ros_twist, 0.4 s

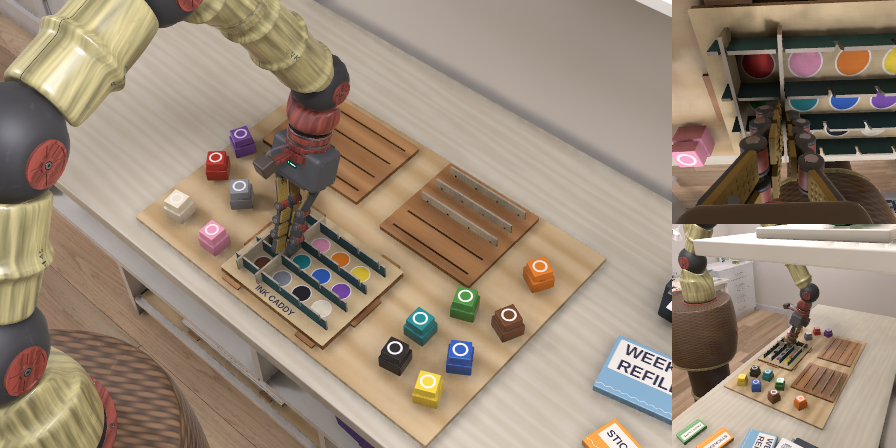R 486 -176 877, -28 19 -94, -53 -85 -1, 3. Base. Camera -449 -526 2109, 61 18 -77, 20 -98 -7

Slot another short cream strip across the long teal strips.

twist: {linear: {x: -0.001, y: 0.000, z: 0.010}, angular: {x: 0.00, y: 0.00, z: 0.00}}
gripper: {position: 0.009}
cmd_vel: {linear: {x: 0.000, y: 0.000}, angular: {z: 0.000}}
